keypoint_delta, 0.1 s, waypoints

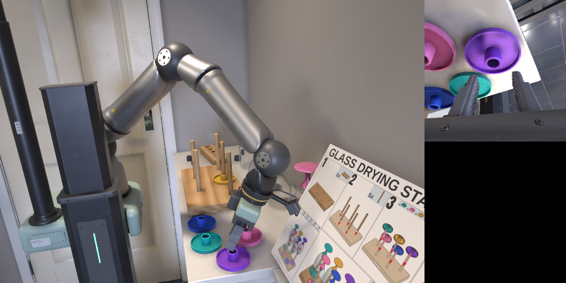R 17 426 627, -41 91 10, -24 0 -97, 42. Base. Camera 489, -2 28 96, 100 8 0

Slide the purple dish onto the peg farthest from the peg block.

R501500500498498501498499501 B499500500
